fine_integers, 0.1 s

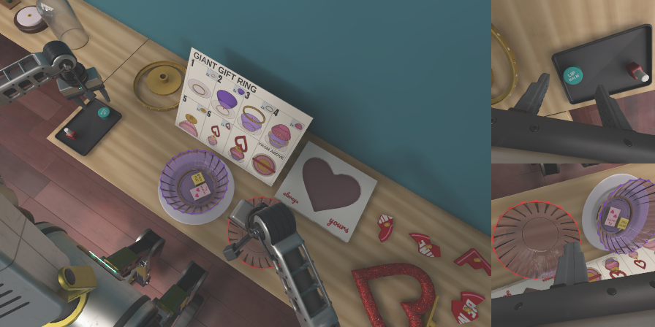R 355 -191 1033, 0 26 -97, -2 97 26, 0. L 423 435 919, 0 -1 -100, -88 48 0, 64. Base. Camera 242 -219 1741, 33 15 -93, 56 -83 6
35542,-19075,103295,244,-31120,-4121,0,42328,43538,91926,15959,-27025,99,6420,0,0,0

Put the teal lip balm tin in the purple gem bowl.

35571,-19066,103297,245,-31118,-4116,0,42267,44697,91833,15976,-27034,27,6420,1,-1,0
